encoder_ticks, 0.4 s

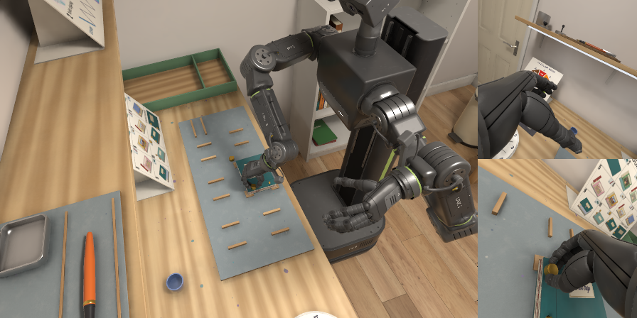R joints 102 -15 -119 86 73 -82 130, 465 121 45, 1 -1 -100, 90 -43 1, 14, tips 12 24 104, 19 51 105, 5 50 106, -9 35 47, -18 35 43. L joints -10 65 69 123 78 -79 81, 397 455 410, 72 -56 -41, -64 -76 -8, 81, tips 13 10 103, 18 -89 104, 3 -90 105, -11 -90 102, -24 -88 86. Torso joints 636. Base. Camera 637 735 946, -14 -63 -76, -95 30 -7
3210,1878,693,3027,2882,1121,3532,14,12,24,104,19,51,105,5,50,106,-9,35,47,-18,35,43,1934,2785,2830,3450,2939,1154,2967,81,13,10,103,18,-89,104,3,-90,105,-11,-90,102,-24,-88,86,636,0,0,2048

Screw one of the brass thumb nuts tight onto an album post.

3210,1878,694,3027,2884,1120,3531,22,12,19,104,20,57,106,5,57,106,-9,35,47,-18,35,43,1934,2785,2830,3450,2939,1154,2967,81,13,10,103,18,-89,104,3,-89,105,-11,-90,102,-24,-88,86,636,0,0,2048
